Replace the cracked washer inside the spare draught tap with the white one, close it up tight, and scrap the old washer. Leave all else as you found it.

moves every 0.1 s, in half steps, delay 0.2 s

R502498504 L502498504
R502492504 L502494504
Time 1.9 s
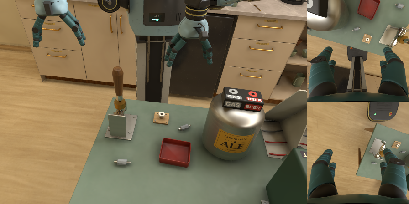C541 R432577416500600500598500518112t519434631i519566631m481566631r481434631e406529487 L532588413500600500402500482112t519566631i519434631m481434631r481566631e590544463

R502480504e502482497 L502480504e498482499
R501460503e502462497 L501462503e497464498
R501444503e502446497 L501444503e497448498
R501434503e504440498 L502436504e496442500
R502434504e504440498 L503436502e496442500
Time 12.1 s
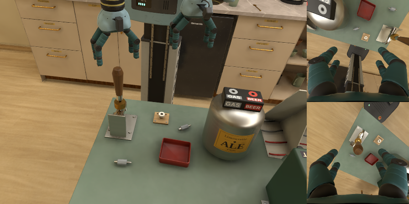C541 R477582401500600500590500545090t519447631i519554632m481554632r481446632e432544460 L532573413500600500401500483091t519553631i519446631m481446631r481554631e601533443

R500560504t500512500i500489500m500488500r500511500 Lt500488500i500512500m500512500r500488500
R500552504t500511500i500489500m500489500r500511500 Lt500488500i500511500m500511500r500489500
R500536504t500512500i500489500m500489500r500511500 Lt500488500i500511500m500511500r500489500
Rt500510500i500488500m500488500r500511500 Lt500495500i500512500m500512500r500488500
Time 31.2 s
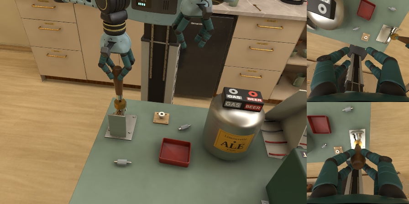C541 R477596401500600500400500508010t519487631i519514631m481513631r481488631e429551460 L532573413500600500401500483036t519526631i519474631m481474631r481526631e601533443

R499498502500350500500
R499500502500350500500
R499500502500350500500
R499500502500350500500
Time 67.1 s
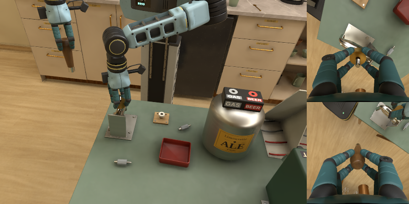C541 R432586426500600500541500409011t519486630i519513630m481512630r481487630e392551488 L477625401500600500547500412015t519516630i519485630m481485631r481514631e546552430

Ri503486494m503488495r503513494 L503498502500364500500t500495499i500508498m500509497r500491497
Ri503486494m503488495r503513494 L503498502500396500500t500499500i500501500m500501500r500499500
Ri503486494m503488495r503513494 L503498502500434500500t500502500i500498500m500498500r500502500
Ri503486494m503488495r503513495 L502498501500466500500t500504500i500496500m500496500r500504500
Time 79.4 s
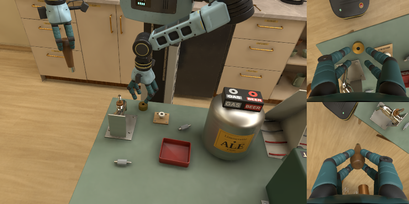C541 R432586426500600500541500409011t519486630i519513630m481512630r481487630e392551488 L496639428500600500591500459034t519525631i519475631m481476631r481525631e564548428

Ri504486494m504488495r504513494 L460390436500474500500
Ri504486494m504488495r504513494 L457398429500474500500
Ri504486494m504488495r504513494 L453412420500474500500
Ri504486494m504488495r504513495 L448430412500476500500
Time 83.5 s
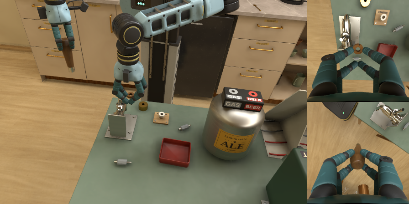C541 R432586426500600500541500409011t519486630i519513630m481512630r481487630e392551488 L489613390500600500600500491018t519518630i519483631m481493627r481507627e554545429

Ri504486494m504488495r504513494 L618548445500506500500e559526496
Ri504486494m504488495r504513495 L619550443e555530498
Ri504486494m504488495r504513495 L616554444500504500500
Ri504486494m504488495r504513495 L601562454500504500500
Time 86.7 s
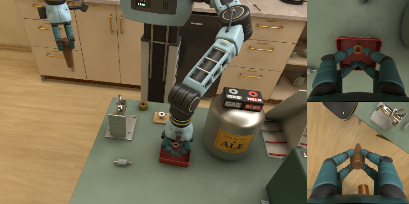C541 R432586426500600500541500409011t519486630i519513630m481512630r481487630e392551488 L526651371500600500599500485019t519518630i519483631m481493628r481507628e568565428

Ri504486494m504488495r504513495 Lr500504500
Ri504486494m504488495r504513495 Lm500495501r500505501
Ri504486494m504488495r504513494 Lm500491502r500508502
Ri504486494m504488495r504513494 Li500499500m500491502r500509502
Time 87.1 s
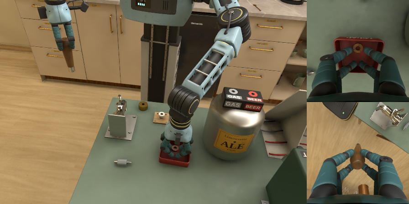C541 R432586426500600500541500409011t519486630i519513630m481512630r481487630e392551488 L525652371500600500599500485026t519521631i519480631m481490628r481510628e567566428

Ri504486494m504488495r504513494 Lm500492502r500508502
Ri504486494m504488495r504513495
Ri504486494m504488495r504513495 Lm500496501r500503501
Ri504486494m504488495r504513495 Lr500502501
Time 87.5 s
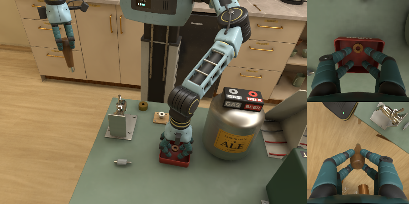C541 R432586426500600500541500409011t519486630i519513630m481512630r481487630e392551488 L525652371500600500599500485028t519522631i519478631m481482630r481519630e567566428

Ri504486494m504488495r504513494
Ri504486494m504488495r504513494
Ri504486494m504488495r504513494 L502496504
Ri504486494m504488495r504513495 L502480504
Ri504486494m504488495r504513495 L502462504t500503500i500496500m500497500r500504500
Ri504486494m504488495r504513495 L502440504
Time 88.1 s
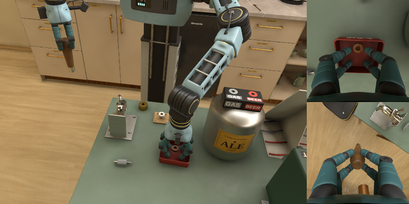C541 R432586426500600500541500409011t519486630i519513630m481512630r481487630e392551488 L525652371500600500599500485028t519522631i519478631m481478631r481522631e567566428

Ri504486494m504488495r504513494 L499428509i500497500r500503500
Ri504486494m504488495r504513494 L493432531
Ri504486494m504488495r504513494 L485444559
Ri504486494m504488495r504513495 L479466588500502500500
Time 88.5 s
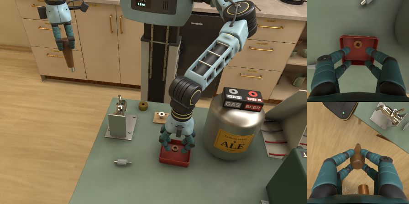C541 R432586426500600500541500409011t519486630i519513630m481512630r481487630e392551488 L525643372500600500599500485034t519525631i519475631m481475631r481525631e570561428

Ri504486494m504488495r504513495 L474484608
Ri504486494m504488495r504513495 L471498621e526468507
Ri504486494m504488495r504513494 L470504622503502499500e516474505
Ri504486494m504488495r504513494 L472506616e508484502
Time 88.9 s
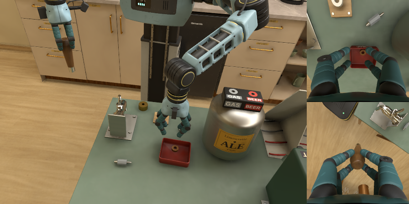C541 R432586426500600500541500409011t519486630i519513630m481512630r481487630e392551488 L522638385500600499599500484034t519525631i519475631m481475631r481525631e578554429

Ri504486494m504488495r504513494 L473506605e508490502
Ri504486494m504488495r504513495 L479506588e502492501
Ri504486494m504488495r504513495 L485506568
Ri504486494m504488495r504513495 L490502543502502501500
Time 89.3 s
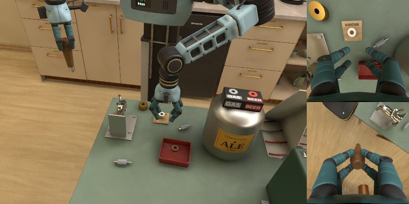C541 R432586426500600500541500409011t519486630i519513630m481512630r481487630e392551488 L517639403500600499599499483034t519525631i519475631m481475631r481525631e580550430

Ri504486494m504488495r504513494
Ri504486494m504488495r504513494 L500500512
Ri504486494m504488495r504513494 L501500505
Ri504486494m504488495r504513495
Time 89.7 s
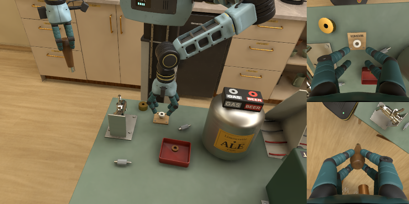C541 R432586426500600500541500409011t519486630i519513630m481512630r481487630e392551488 L515639409500600500599500483034t519525631i519475631m481475631r481525631e580549430

Ri504486494m504488495r504513495
Ri504486494m504488495r504513495 L500506500
Ri504486494m504488495r504513494 L497524501
Ri504486494m504488495r504513494 L496538500
Ri504486494m504488495r504513494 L496542500
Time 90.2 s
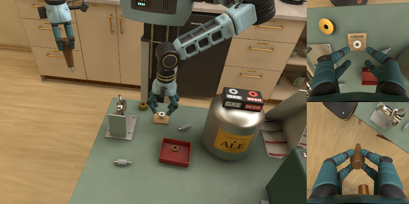C541 R432586426500600500541500409011t519486630i519513630m481512630r481487630e392551488 L515640410500600500598500483034t519525631i519475631m481475631r481525631e580549430

Ri504486494m504488495r504513495 L497542501
Ri504486494m504488495r504513495 L501538503
Ri504486494m504488495r504513495 L501532503
Ri504486494m504488495r504513494
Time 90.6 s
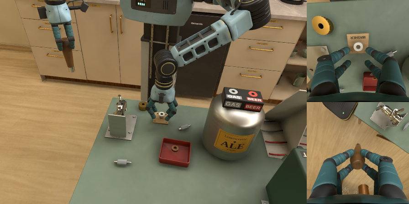C541 R432586426500600500541500409011t519486630i519513630m481512630r481487630e392551488 L514647409500600500598500483034t519525631i519475631m481475631r481525631e578553429

Ri504486494m504488495r504513494
Ri504486494m504488495r504513494
Ri504486494m504488495r504513495 Lt500496500i500505500m500504500r500495500
Ri504486494m504488495r504513495
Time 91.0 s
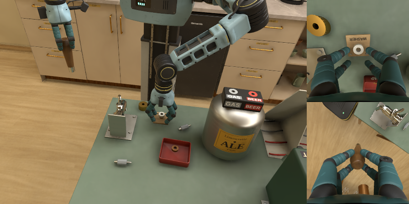C541 R432586426500600500541500409011t519486630i519513630m481512630r481487630e392551488 L514650409500600500598500483034t519525631i519475631m481475631r481525631e577555429

Ri504486494m504488495r504513495 Lt500496500i500505500m500504500r500495500
Ri504486494m504488495r504513494 Lt500496500i500505500m500504500r500495500
Ri504486494m504488495r504513494 Lt500496500i500505500m500504500r500495500
Ri504486494m504488495r504513494 Lt500496500m500504500
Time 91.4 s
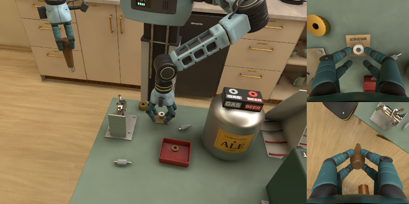C541 R432586426500600500541500409011t519486630i519513630m481512630r481487630e392551488 L514650409500600500598500483025t519521631i519479631m481479631r481521631e577555429

Ri504486494m504488495r504513495 Lt500499500i500504499r500497499
Ri504486494m504488495r504513495 Lt500496498i500509497m500506498r500493497
Ri504486494m504488495r504513495 Lt500494497i500512495m500509496r500490496
Ri504486494m504488495r504513494 Li500511496m500508497
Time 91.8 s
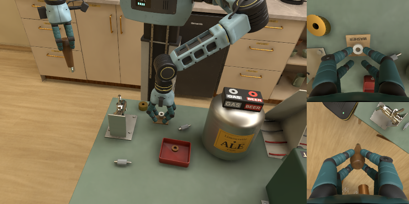C541 R432586426500600500541500409011t519486630i519513630m481512630r481487630e392551488 L514650409500600500598500483021t519519631i519482631m481483631r481516631e577555429

Ri504486494m504488495r504513494 Lt500492498i500512496m500507498r500494498
Ri504486494m504488495r504513494
Ri504486494m504488495r504513495 Lr500498499
Ri504486494m504488495r504513495
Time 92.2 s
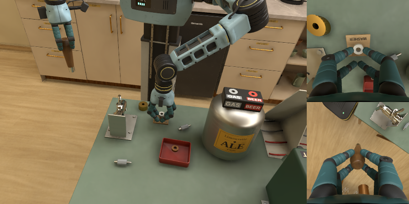C541 R432586426500600500541500409011t519486630i519513630m481512630r481487630e392551488 L514650409500600500598500483019t519518630i519483631m481492627r481507627e577555429

Ri504486494m504488495r504513495 Li500513495r500498499
Ri504486494m504488495r504513494
Ri504486494m504488495r504513494
Ri504486494m504488495r504513494 L502482501
Ri504486494m504488495r504513495 L499462502
Ri504486494m504488495r504513495 L496438500
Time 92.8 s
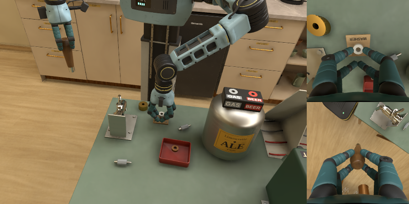C541 R432586426500600500541500409011t519486630i519513630m481512630r481487630e392551488 L514650409500600500598500483018t519518630i519483631m481492628r481507627e577555429

Ri504486494m504488495r504513495 L488422497500498500500
Ri504486494m504488495r504513494 L474408493500496500500
Ri504486494m504488495r504513494 L458400488500494500500
Ri504486494m504488495r504513494 L445396483501494498500
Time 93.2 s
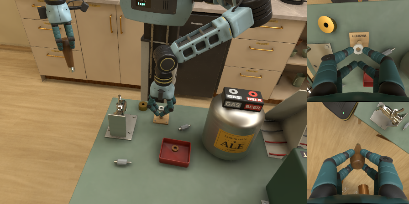C541 R432586426500600500541500409011t519486630i519513630m481512630r481487630e392551488 L513640409500600500599500483018t519518630i519483631m481492628r481507627e578551430

Ri504486494m504488495r504513495 L437394480501494498500
Ri504486494m504488495r504513495 L429396478500494500500
Ri504486494m504488495r504513495 L425402478500494500500
Ri504486494m504488495r504513494 L415414474500494500500
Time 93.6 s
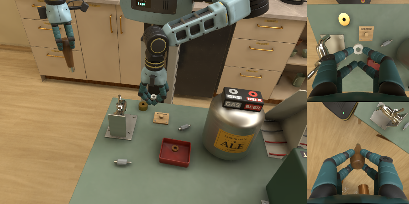C541 R432586426500600500541500409011t519486630i519513630m481512630r481487630e392551488 L504623406500600500599500487018t519518630i519483631m481492628r481507627e574545429

Ri504486494m504488495r504513494 L407428472500492500500
Ri504486494m504488495r504513494 L403448471
Ri504486494m504488495r504513495 L407468472499494502500
Ri504486494m504488495r504513495 L423494477
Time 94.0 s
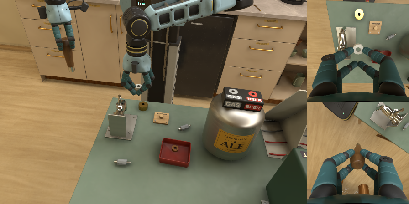C541 R432586426500600500541500409011t519486630i519513630m481512630r481487630e392551488 L490610401501600501600499490018t519518630i519483631m481492628r481507627e562541429

Ri504486494m504488495r504513495 L445514483499496502500
Ri504486494m504488495r504513494 L468530490
Ri504486494m504488495r504513494 L486538496
Ri504486494m504488495r504513494 L497532498
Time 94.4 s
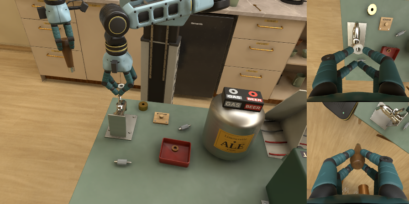C541 R432586426500600500541500409011t519486630i519513630m481512630r481487630e392551488 L478609397501600501600499493018t519518630i519483631m481492628r481507627e547544431

Ri504486494m504488495r504513495
Ri504486494m504488495r504513495
Ri504486494m504488495r504513495
Ri504486494m504488495r504513494
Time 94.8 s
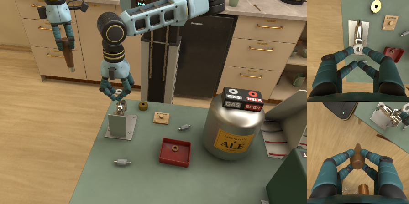C541 R432586426500600500541500409011t519486630i519513630m481512630r481487630e392551488 L476614396500600501600500493018t519518630i519483631m481492628r481507627e544547431

Ri504486494m504488495r504513494
Ri504486494m504488495r504513494
Ri504486494m504488495r504513495
Ri504486494m504488495r504513495 L505498503
Ri504486494m504488495r504513495
Ri504486494m504488495r504513494
Ri504486494m504488495r504513494
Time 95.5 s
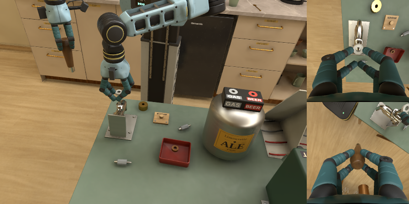C541 R432586426500600500541500409011t519486630i519513630m481512630r481487630e392551488 L476614396500600500600500493018t519518630i519483631m481492628r481507627e544547431

Ri504486494m504488495r504513494
Ri504486494m504488495r504513495
Ri504486494m504488495r504513495 L503500502
Ri504486494m504488495r504513495 L503502502
Ri504486494m504488495r504513494 L503508502
Ri504486494m504488495r504513494 L503514502
Ri504486494m504488495r504513494 L502518501
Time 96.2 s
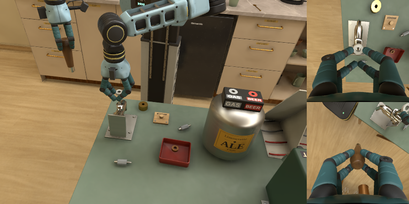C541 R432586426500600500541500409011t519486630i519513630m481512630r481487630e392551488 L477614396500600500600500493018t519518630i519483631m481492628r481507627e544547431

Ri504486494m504488495r504513495 L503520502
Ri504486494m504488495r504513495 L503526502
Ri504486494m504488495r504513495 L503532502
Ri504486494m504488495r504513494 L503538502
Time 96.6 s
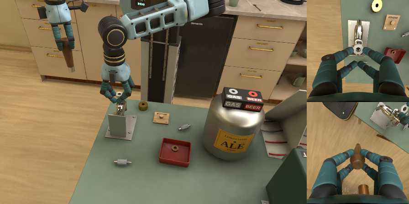C541 R432586426500600500541500409011t519486630i519513630m481512630r481487630e392551488 L477616396500600501600500493018t519518630i519483631m481492628r481507627e544548431

Ri504486494m504488495r504513494 L503540502
Ri504486494m504488495r504513494 L503534502
Ri504486494m504488495r504513495 L502524501
Ri504486494m504488495r504513495
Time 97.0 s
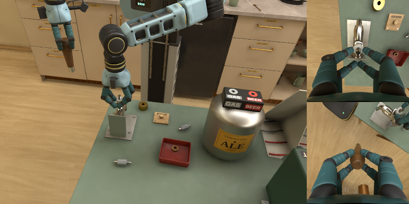C541 R432586426500600500541500409011t519486630i519513630m481512630r481487630e392551488 L477622396500600501600500493018t519518630i519483631m481492628r481507627e543551431

Ri504486494m504488495r504513495 L503506502
Ri504486494m504488495r504513494
Ri504486494m504488495r504513494
Ri504486494m504488495r504513494
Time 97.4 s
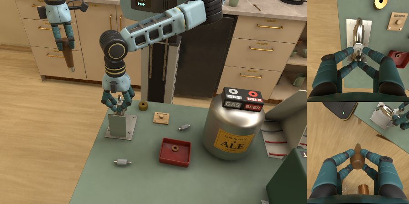C541 R432586426500600500541500409011t519486630i519513630m481512630r481487630e392551488 L477626396500600501600500493018t519518630i519483631m481492628r481507627e543553431

Ri504486494m504488495r504513495 Lt500493498i500510497
Ri504486494m504488495r504513495 Lt500497499i500504499m500501500r500499500
Ri504486494m504488495r504513495 Lt500501500i500499500m500499500r500501500
Ri504486494m504488495r504513494 Lt500503500i500497500m500497500r500503500
Ri504486494m504488495r504513494 Lt500505500i500495500m500495500r500505500
Ri504486494m504488495r504513494 Lt500509500i500491500m500486502r500514502
Ri504486494m504488495r504513495 Lt500506500i500493500m500486503r500515503
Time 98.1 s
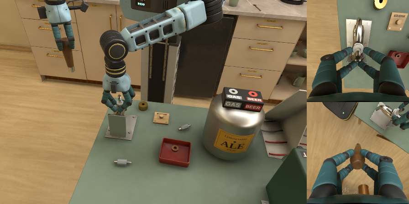C541 R432586426500600500541500409011t519486630i519513630m481512630r481487630e392551488 L477626396500600501600500493023t519520631i519481631m481491628r481508627e543553431

Ri504486494m504488495r504513495 Li500496500m500488502r500513503
Ri504486494m504488495r504513495 L502496504r500508502
Ri504486494m504488495r504513494 L502482504m500496501
Ri504486494m504489495r504513494 L503464502r500503501
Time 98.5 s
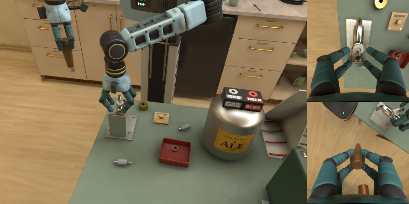C541 R432586426500600500541500409011t519486630i519513630m481512630r481487630e392551488 L477626396500600500600500493037t519527631i519474631m481477630r481523630e543553431

Ri504486494m504489495r504513494 L503448502
Ri504486494m504488495r504513495 L503440502m500499500
Ri504486494m504488495r504513495 L502436504m500499500
Ri504486494m504488495r504513495 L506438509
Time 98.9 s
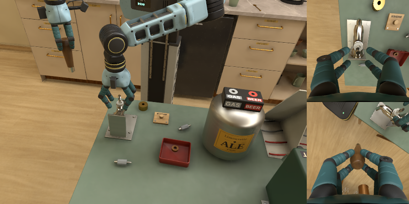C541 R432586426500600500541500409011t519486630i519513630m481512630r481487630e392551488 L477620396500600500600500493037t519527631i519474631m481474631r481526631e544550431

Ri504486494m504489495r504513494 L518456525500506500500e526466499
Ri504486494m504489495r504513494 L530484546500512500500
Ri504486494m504488495r504513494 L545516569500518500500
Ri504486494m504488495r504513494 L556542585500522500500
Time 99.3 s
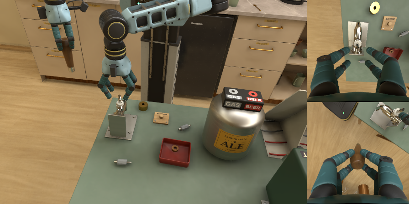C541 R432586426501600500541500409011t519486630i519513630m481512630r481487630e392551488 L478612398500600500600500492037t519527631i519474631m481474631r481526631e546545431

Ri504486494m504488495r504513495 L561558596500524500500
Ri504486494m504489495r504513495 L564566599503526499500
Ri504486494m504489495r504513495 L563570601503526499500
Ri504486494m504489495r504513494 L560576597503526499500
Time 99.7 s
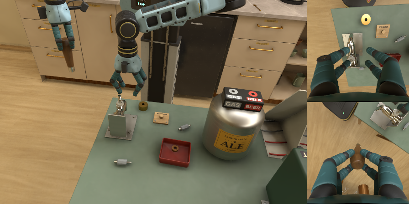C541 R432586426500600500541500409011t519486630i519513630m481512630r481487630e392551488 L486618411500600499598500480037t519527631i519474631m481473631r481526631e556542430

Ri504486494m504488495r504513494 L551580582503526499500
Ri504486494m504488495r504513494 L540584564503522499500
Ri504486494m504488495r504513494 L526576542503518499500
Ri504486494m504489495r504513495 L515564525500514500500
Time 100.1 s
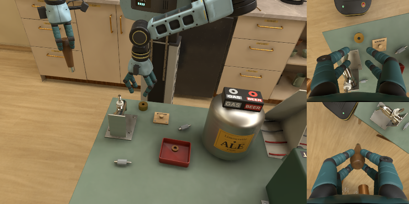C541 R432586426500600500541500409011t519486630i519513630m481512630r481487630e392551488 L494630425500600499594500466037t519527631i519474631m481473631r481526631e564544429

Ri504486494m504489495r504513495 L506542513500510500500
Ri504486494m504488495r504513495
Ri504486494m504488495r504513494 L502508504
Ri504486494m504489495r504513494
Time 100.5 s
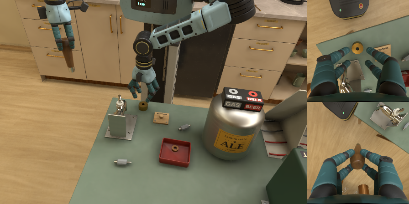C541 R432586426500600500541500409011t519486630i519513630m481512630r481487630e392551488 L497640429500600500591500459037t519527631i519474631m481473631r481526631e564549428

Ri504486494m504489495r504513494
Ri504486494m504489495r504513494
Ri504486494m504488495r504513495
Ri504486494m504488495r504513495
Ri504486494m504489495r504513495
Ri504486494m504489495r504513494
Ri504486494m504489495r504513494
Ri504486494m504489495r504513494
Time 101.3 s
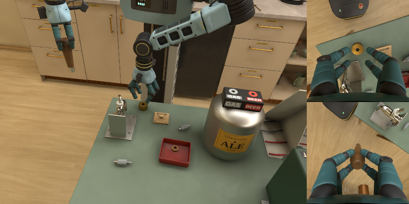C541 R432586426500600500541500409011t519486630i519513630m481512630r481487630e392551488 L497641429500600500591500459037t519527631i519474631m481473631r481526631e564550428

Ri504486494m504489495r504513494
Ri504486494m504488495r504513495
Ri504486494m504488495r504513495
Rt499509497i504486494m504489495r504513495 L500508500
Ri504486494m504489495r504513494 L499526502
Ri504486494m504489495r504513494 L499540502
Ri504486494m504488495r504513494 L499548502
Ri504486494m504488495r504513495 L502548501e484524500
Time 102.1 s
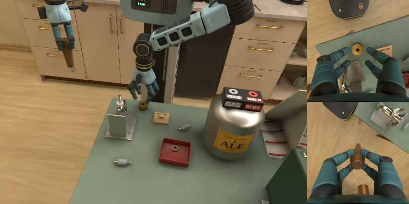C541 R432586426500600500541500409011t519486630i519513630m481512630r481487630e392551488 L496642429500600500591500458037t519527631i519474631m481473631r481526631e564551428

Ri504486494m504488495r504513495 L502544501e484524500
Ri504486494m504488495r504513495 L503536502e488518500
Ri504486494m504488496r504513495 L502522501
Ri504486494m504488495r504513494
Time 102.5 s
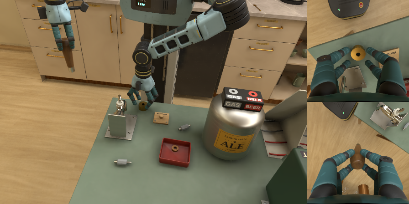C541 R432586426500600500541500409011t519486630i519513630m481512630r481487630e392551488 L496650429500600500591500458037t519527631i519474631m481473631r481526631e561555428

Ri504486494m505488495r504513495
Ri504486494m505488495r505513495 Lt500496501i500505500m500505500r500494500
Ri504486494m505488495r505513495 L503500502
Ri504486494m505488495r505513495 Lt500496500i500505500
